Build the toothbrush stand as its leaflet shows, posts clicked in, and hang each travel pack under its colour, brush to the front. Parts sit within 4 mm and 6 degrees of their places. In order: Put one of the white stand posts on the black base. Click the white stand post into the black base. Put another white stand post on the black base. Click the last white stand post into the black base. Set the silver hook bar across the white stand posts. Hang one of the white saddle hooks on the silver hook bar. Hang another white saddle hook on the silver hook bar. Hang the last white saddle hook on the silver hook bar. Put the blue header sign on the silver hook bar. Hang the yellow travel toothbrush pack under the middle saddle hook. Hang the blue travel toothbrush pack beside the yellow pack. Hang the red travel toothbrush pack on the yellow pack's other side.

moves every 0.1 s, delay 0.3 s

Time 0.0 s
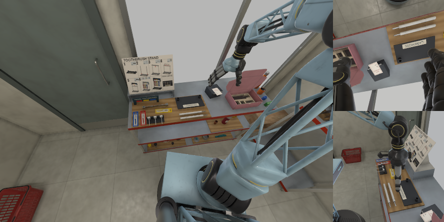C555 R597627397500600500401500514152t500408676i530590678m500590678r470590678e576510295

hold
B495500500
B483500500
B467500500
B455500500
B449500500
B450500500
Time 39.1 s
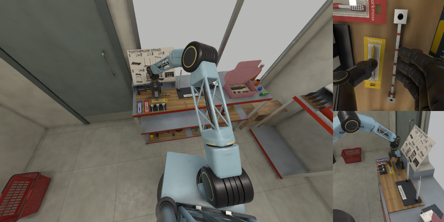C555 R475701436500600497484503599039t500465676i530527678m500527678r470527678e534567364

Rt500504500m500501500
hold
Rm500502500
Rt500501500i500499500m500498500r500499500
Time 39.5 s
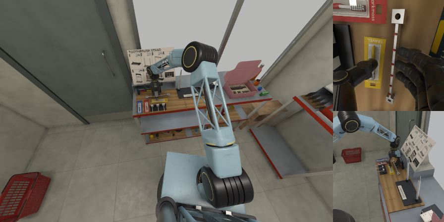C555 R475701436500600497484503599034t500465675i530526678m500522678r470529678e534567364

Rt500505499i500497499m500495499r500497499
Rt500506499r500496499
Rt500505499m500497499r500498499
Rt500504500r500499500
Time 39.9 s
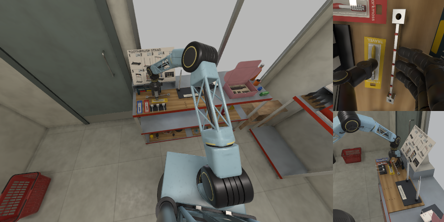C555 R475701436500600497484503599036t500465675i530527678m500524678r470529678e534567364

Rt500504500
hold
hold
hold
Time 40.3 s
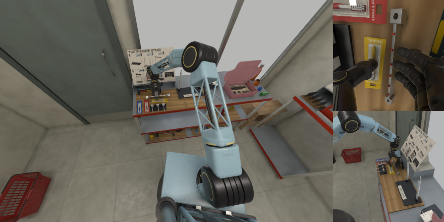C555 R475701436500600497484503599032t500465675i530524677m500520677r470526677e534567364

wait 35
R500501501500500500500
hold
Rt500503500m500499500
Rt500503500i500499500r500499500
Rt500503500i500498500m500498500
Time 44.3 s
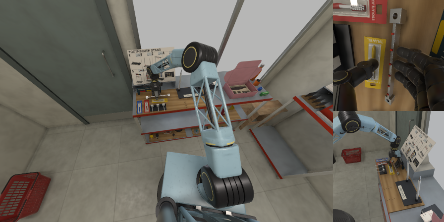C555 R475701436501600496484504599029t500468675i530524677m500520677r470526678e534567363

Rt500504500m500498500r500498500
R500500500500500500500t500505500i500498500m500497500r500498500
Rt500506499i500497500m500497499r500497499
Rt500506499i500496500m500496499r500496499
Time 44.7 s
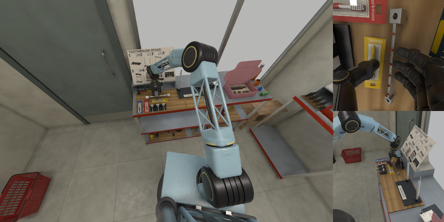C555 R475701436501600497484503599027t500469675i530523677m500519677r470525677e534567364

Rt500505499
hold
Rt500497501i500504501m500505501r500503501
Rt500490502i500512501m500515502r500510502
